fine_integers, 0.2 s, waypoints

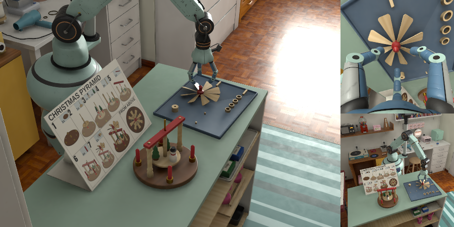R 469 222 97, 0 -1 -100, 55 -83 1, 64, tips 0 -40 146, 35 20 147, -35 20 146. Base. Camera 1097 -1313 1114, -36 72 -59, 89 45 0
46885,22218,9651,30016,9039,-86,6407,0,-4009,14631,3462,2011,14664,-3461,2001,14632,0,0,0

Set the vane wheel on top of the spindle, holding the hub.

46704,22358,8551,30060,9069,-78,6452,0,-4040,14598,3542,2018,14641,-3475,2026,14609,1,-23,1
